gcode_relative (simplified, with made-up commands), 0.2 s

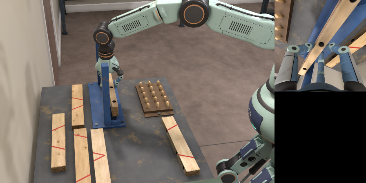R 640 -147 92, -3 -8 -100, 99 16 -4, 22, tips 0 -25 147, 13 10 144, -12 10 144. Base. Camera 547 1065 876, -2 -83 -56, -100 2 1

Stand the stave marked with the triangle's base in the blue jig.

G91 G1 X5.5 Y0.3 Z-7.4 A-0.2 B-0.1 C0.0 S7.2
